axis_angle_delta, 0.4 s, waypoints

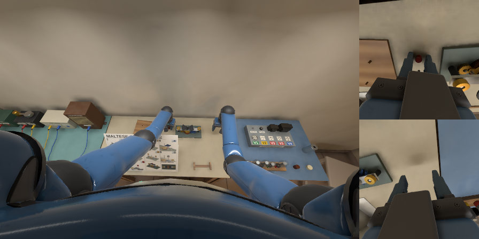R 547 -232 90, 0 0 -100, 1 -100 0, 60. L 566 131 16, 0 0 -100, -20 -98 0, 29. Base. Camera 97 6 941, 51 5 -86, 9 -100 0

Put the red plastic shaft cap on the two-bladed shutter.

right position: 0.0 0.0 0.0
left position: 0.0 0.0 0.0; gripper: 0.0
base: 0.0 0.0 0.0
